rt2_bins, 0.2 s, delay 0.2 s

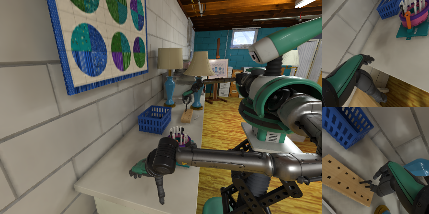R 452 -501 129, 0 -20 -98, 100 0 0, 8, tips 15 31 124, 15 63 126, 6 44 74, -10 41 66, -21 39 60. L 445 455 136, 0 1 -100, -77 63 1, 96, tips 15 17 120, 21 -111 122, 4 -112 123, -12 -112 118, -28 -109 99. Base. Camera 303 800 548, 28 -90 -34, -96 -29 -1

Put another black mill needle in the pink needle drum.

0 128 128 124 128 128 128 234 128 128 128 128 128 128 128 128 128 128 128 128 128 128 128 128 128 128 128 128 128 0 128 128 128 128 128 128 128 128 128 128 128 128 128 128 128 128 128 128
